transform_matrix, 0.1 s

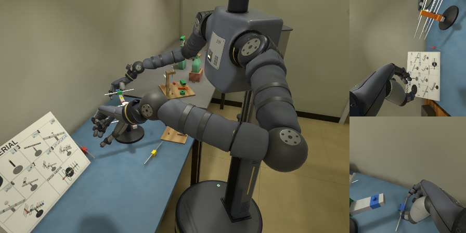R 523 -443 92, 27 52 -81, 88 -47 -1, 23, tips 15 20 125, 15 74 125, 6 43 74, -10 40 66, -21 39 59. L 565 252 338, 66 9 -74, -29 94 -15, 27, tips 15 -25 124, 24 -68 125, 6 -68 125, -10 -40 66, -22 -39 60. Camera 492 863 792, -20 -81 -55, -97 24 0
right matrix: 0.380 0.885 0.270 0.523 0.714 -0.466 0.522 -0.443 0.588 -0.005 -0.809 0.092; gripper: 0.023; thumb: 0.015 0.020 0.125; index: 0.015 0.074 0.125; middle: 0.006 0.043 0.074; ring: -0.010 0.040 0.066; little: -0.021 0.039 0.059
left matrix: -0.688 -0.293 0.664 0.565 -0.314 0.945 0.090 0.252 -0.654 -0.147 -0.742 0.338; gripper: 0.027; thumb: 0.015 -0.025 0.124; index: 0.024 -0.068 0.125; middle: 0.006 -0.068 0.125; ring: -0.010 -0.040 0.066; little: -0.022 -0.039 0.060

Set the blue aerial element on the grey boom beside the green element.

right matrix: 0.382 0.883 0.271 0.534 0.716 -0.469 0.518 -0.439 0.585 -0.004 -0.811 0.066; thumb: 0.014 0.020 0.125; middle: 0.006 0.044 0.074; ring: -0.010 0.040 0.065
left matrix: -0.689 -0.292 0.664 0.565 -0.314 0.945 0.089 0.252 -0.654 -0.147 -0.742 0.338; gripper: 0.028; thumb: 0.015 -0.026 0.124; little: -0.021 -0.039 0.060
